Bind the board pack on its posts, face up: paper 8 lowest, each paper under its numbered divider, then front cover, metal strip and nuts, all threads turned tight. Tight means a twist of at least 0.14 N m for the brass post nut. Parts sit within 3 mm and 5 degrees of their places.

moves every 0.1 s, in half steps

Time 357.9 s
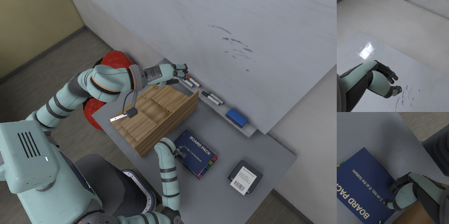C563 R497756323553563557457578454022t513522604i517557605m504557605e485734244 L500615334550578538420559487015t512475604i518447606m503447605e413642349

R487516433521500482500
R487514433520500480500
R486514434519500482500
R486514437519500482500
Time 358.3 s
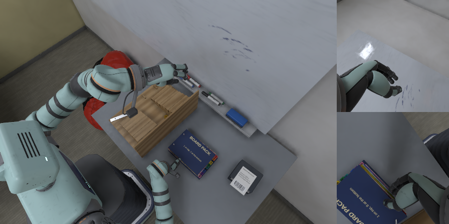C563 R494759307561543566470590469022t513522604i517557605m504557605e479740222 L500615334550578538420559487015t512475604i518447606m503447605e413642349

R488510450514500483500
R492506464511500488500e481498446
R496502483
hold
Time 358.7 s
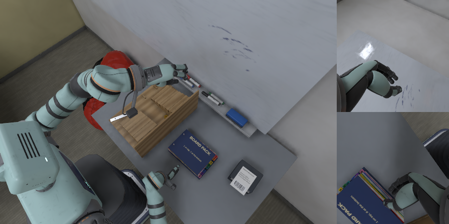C563 R493761300564534569477594475022t513522604i517557605m504557605e475740209 L500615334550578538420559487015t512475604i518447606m503447605e413642349

hold
R497498500
R497496500
R499492510497500503500
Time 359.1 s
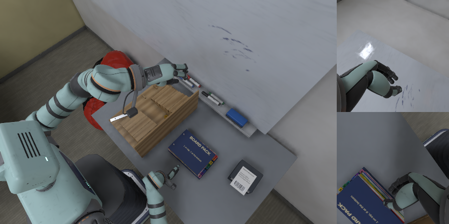C563 R493760301564535569476594475022t513522604i517557605m504557605e475740209 L500615334550578538420559487015t512475604i518447606m503447605e413642349

R502488525493500508500
R506482542487500512500
R508478555483502514500
R508474560481500515500
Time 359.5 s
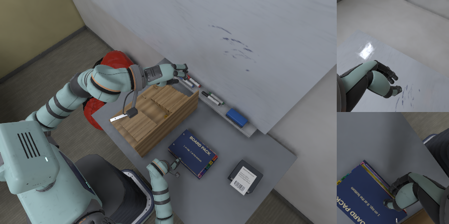C563 R495758310560548564467588465022t513522604i517557605m504557605e479741223 L500615334550578538420559487015t512475604i518447606m503447605e413642349

R508474560481500518500
R508476558483500517500
R508480558484500515500e518470585
R508490555484500515500e511472579
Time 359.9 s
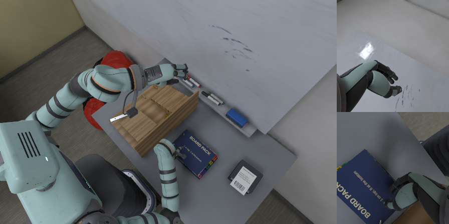C563 R497754324553563557457577454022t513522604i517557605m504557605e485735243 L500615334550578538420559487015t512475604i518447606m503447605e413642349

R506498553484500515500e509472572
R506502551484500515500e505472568
R505504546487500512500
R502508534491498508500
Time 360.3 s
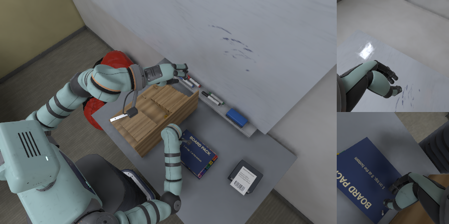C563 R498756333546574549449567446022t513522604i517557605m504557605e486729258 L500615334550578538420559487015t512475604i518447606m503447605e413642349

R501510520495498506500
R499508507497500503500
R497506500
R498506499
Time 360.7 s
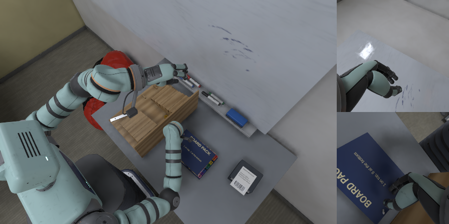C563 R499759336544577547448564444022t513522604i517557605m504557605e485728262 L500615334550578538420559487015t512475604i518447606m503447605e413642349

R498504499
hold
R498500499
hold
Rm500502501
Rm500503501
R500498500
R499498502
Rm500503501
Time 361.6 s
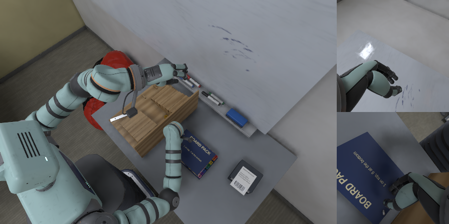C563 R499759336543577547448564444022t513522604i517557605m504556605e484728262 L500615334550578538420559487015t512475604i518447606m503447605e413642349

R496500499
R497500497m499503501
Rm499504501
R500498497
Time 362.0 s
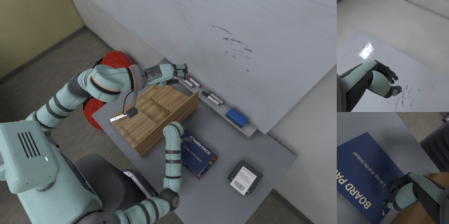C563 R499759336543577547448564444021t513522604i517557605m503555605e484728261 L500615334550578538420559487015t512475604i518447606m503447605e413642349

R501498498
R502500501m500505501
R499500502
R497500503
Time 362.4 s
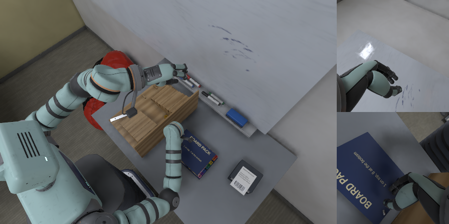C563 R499759336543577547448564444022t513522604i517557605m503556605e484728261 L500615334550577538420559487015t512475604i518447606m503447605e413642349

R496500502
R496498499m500502501
R495498496
R497496495
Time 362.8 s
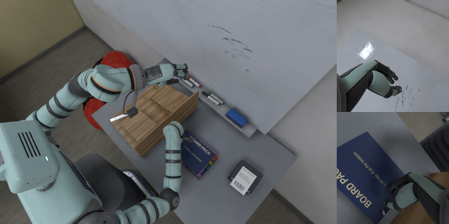C563 R499760336543577547448564444022t513522604i517557605m503557605e484728261 L500615334550578538420559487015t512475604i518447606m503447605e413642349

R498486496
R497476497
R495470490504500495500m500499500
R494472476509500492500m500498499
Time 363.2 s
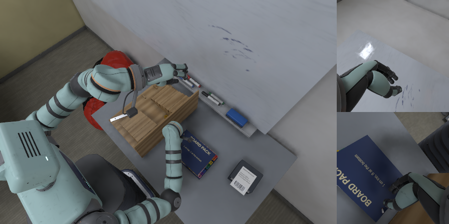C563 R498756335545575548449566445023t513522604i517557605m503559606e486727260 L500615334550578538420559487015t512475604i518447606m503447605e413642349

R490488457513500488500e497528449
R488504441517500483500e483546429
R487512433519500482500m500499500
R486514432519502482500
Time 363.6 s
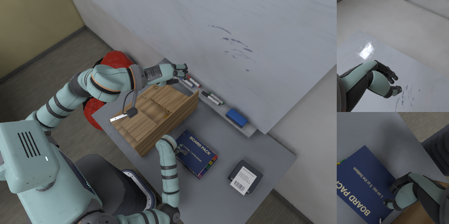C563 R497756323552563557457578454022t513522604i517557605m503557605e484735244 L500615334550578538420559487015t512475604i518447606m503447605e413642349

R486516432520502480500
R486516434520500480500
R486514434519500482500e468518400
R487514436519500482500e469508401
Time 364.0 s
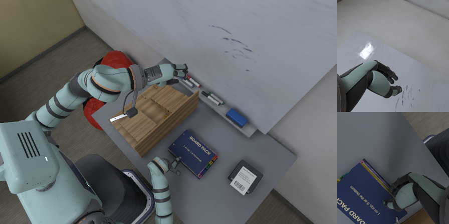C563 R494759308561545565469589467022t513522604i517557605m503557605e477742222 L500615334550578538420559487015t512475604i518447606m503447605e413642349

R490510451516500485500e478498419
R492506467512500489500e485494444
R495502482
hold
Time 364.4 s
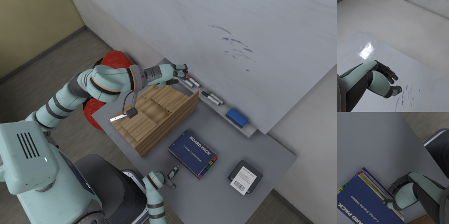C563 R493761300564534569476594475022t513522604i517557605m503557605e473741209 L500615334550578538420559487015t512475604i518447606m503447605e413642349

hold
hold
L491518508495488509500
L486546517490474518500
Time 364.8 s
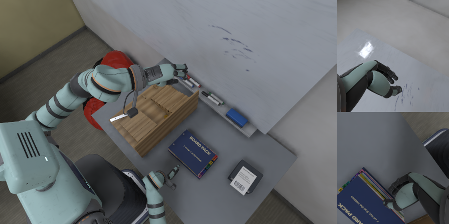C563 R493761300564534569476594475022t513522604i517557605m503557605e473741209 L500616334549578538420558485015t512475604i518447606m503447605e414642349

L483574528482460527500
L479598540475446534500
L476610546473442537500e513510485
L476616546468440536500e502494491
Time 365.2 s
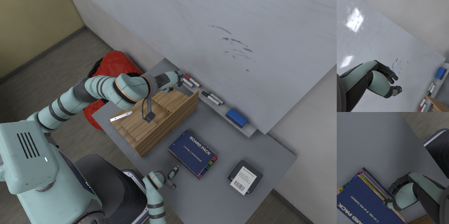C563 R493761300564534569476594475022t513522604i517557605m503557605e473741209 L495639342512593535422530446015t512475604i518447606m503447605e417645346

L472616550462440531500e496494502
L469616550458440524500e503514508
L469616550454440519500e505528515
L472618550454440516500e502532525
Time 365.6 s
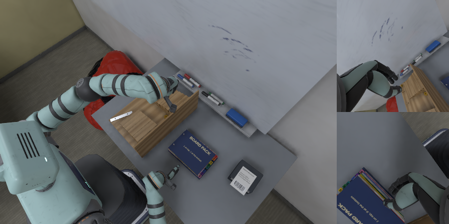C563 R493761300564534569476594475022t513522604i517557605m503557605e473741209 L489662351485599508448499415015t512475604i518447606m503447605e417648348

L469620550452440509500e493538542
L466620548452442503500e484550558
L465622549453444499500e478568568
L465620549453444493500e463578576
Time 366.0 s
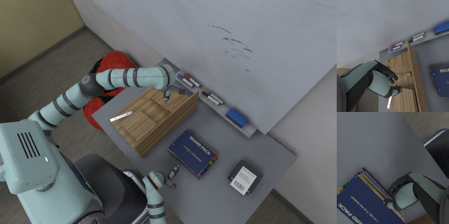C563 R493761300564534569476594475022t513522604i517557605m503557605e473741209 L483690361486593466490464407015t512475604i518447606m503447605e413659361

L463622548454442489500e446590580
L463620545458444484500
L464616541462448480500
L467606538466452478500
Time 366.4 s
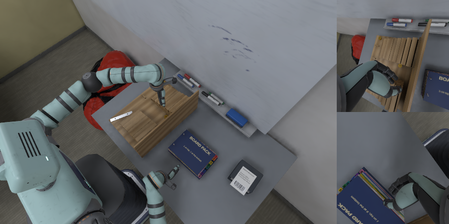C563 R493761300564534569476594475022t513522604i517557605m503557605e473741209 L477717371516575436522434428015t512475604i518447606m503447605e398679378

L470594532472458481500
L475580526477464480500
L481562518485472484500
L487544512489480488500
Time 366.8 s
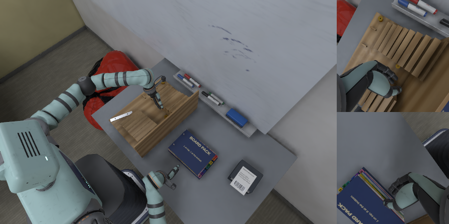C563 R493761300564534569476594475022t513522604i517557605m503557605e473741209 L472738378548556433530417453015t512475604i518447606m503447605e384695384

L492520506494490495500
L497502500
L500498497500500500500
hold
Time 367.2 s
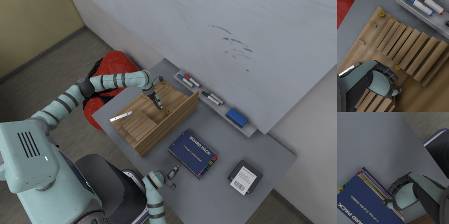C563 R493761300564534569476594475022t513522604i517557605m503557605e473741209 L472741379553553433530415456015t512475604i518447606m503447605e381698385

Li500499500
Lt512496500i500492501m500496502
Lt532481493i502465498m500480504
Lt541466481i503450489m500455500
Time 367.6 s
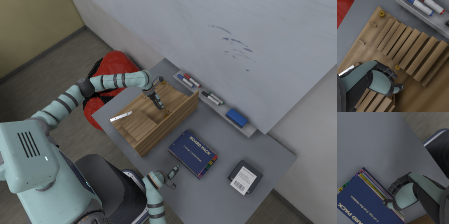C563 R493761300564534569476594475022t513522604i517557605m503557605e473741209 L472741379553553433530415456017t519473605i518442606m503444606e381698385

Lt531455468i504446477m501437485
Lt505453463i502467481m501446477
Lt492468474
Lt493486488i500494494m500492493
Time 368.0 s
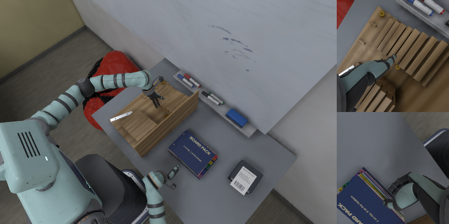C563 R493761300564534569476594475022t513522604i517557605m503557605e473741209 L472741379553553433530415456029t557423570i522385587m504378593e381698385

Lt495498500i501500500m500506505
Lt496506508i502509508m500544519
Lt490512513i502516512m500581500
Lt482516513i502518512m501581461
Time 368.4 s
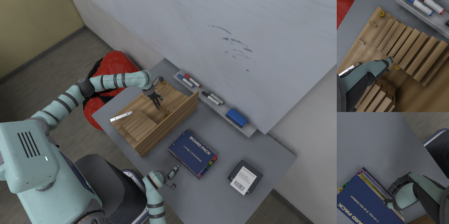C563 R493761300564534569476594475022t513522604i517557605m503557605e473741209 L472741379553553433530415456012t547418569i523388590m504400604e381698385

Lt483514510i501513508m502549451
Lt487508503m501513466
Lt493503500i500506503
Lt498502500i500505502m500500494
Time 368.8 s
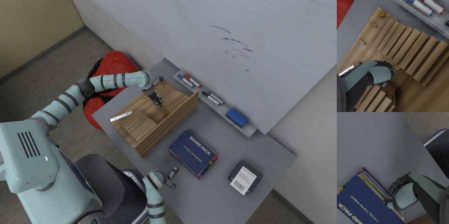C563 R493761300564534569476594475022t513522604i517557605m503557605e473741209 L472741379553553433530415456000t528433580i525404600m505467558e381698385

L497498500t500501500m500499496
L497506500
L498516499
L498520499
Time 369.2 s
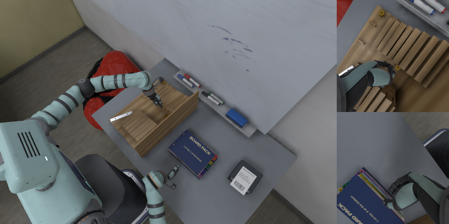C563 R493761300564534569476594475022t513522604i517557605m503557605e473741209 L472744379553553433530415456000t528434580i525408602m505466554e381699384

L498516499
L498508499
hold
hold
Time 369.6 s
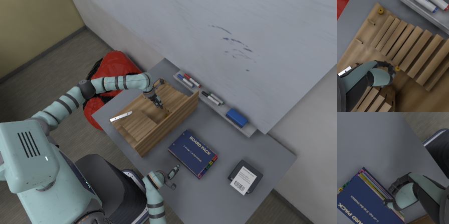C563 R493761300564534569476594475022t513522604i517557605m503557605e473741209 L472746379553553433530415456000t528434580i525408602m505466554e382700384

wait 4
L500498497
hold
L498496499
hold
L498498499
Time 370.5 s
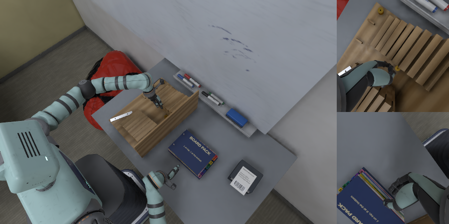C563 R493761300564534569476594475022t513522604i517557605m503557605e473741209 L472746379553553433530415456000t528434580i525408602m505466554e382700384

L500504494
L502512491
L506520487
L509526484
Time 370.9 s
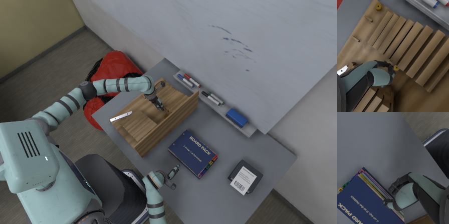C563 R493761300564534569476594475022t513522604i517557605m503557605e473741209 L473750376553553433530415456000t528434580i525408602m505466554e383702382

L510528482
L509528484
L506524487
L505520488
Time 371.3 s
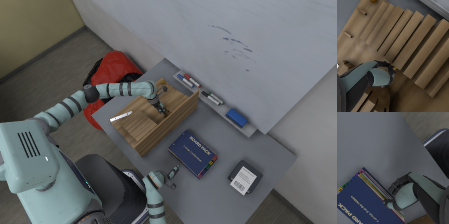C563 R493761300564534569476594475022t513522604i517557605m503557605e473741209 L475757373553553433530415456000t528434580i525408602m505466554e385706380

L504516490
L504514493
L501510496
L500508497
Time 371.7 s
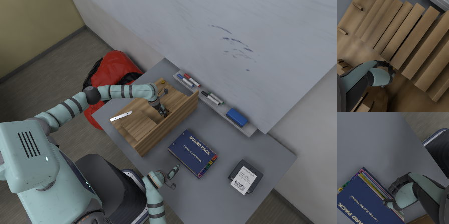C563 R493761300564534569476594475022t513522604i517557605m503557605e473741209 L476760372553553433530415456000t528434580i525408602m505466554e387707378

L498504499
L498502499
hold
Li499499500
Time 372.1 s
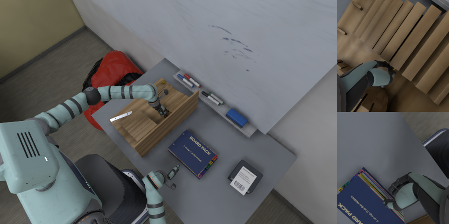C563 R493761300564534569476594475022t513522604i517557605m503557605e473741209 L476761372553553434530415456000t528434580i525410602m505466554e387708378

hold
Li499498500
Li500496499
L497498497
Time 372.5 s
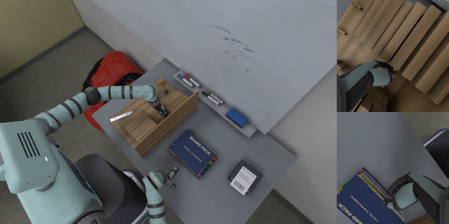C563 R493761300564534569476594475022t513522604i517557605m503557605e473741209 L476761372553553434530415456000t528434580i524410603m505466554e387708378

L491498498
L484498497
L479498497
L474498496i500496498
